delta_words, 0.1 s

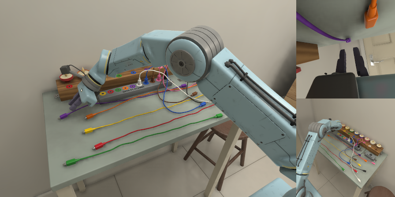R -257 408 512, -69 66 -31, 41 0 -91, 18. Base. Camera 1244, 1 60 80, 100 -2 0

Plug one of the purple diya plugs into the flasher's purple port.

R left 4 down 2 near 2 ccw 1 open 1 B500500500
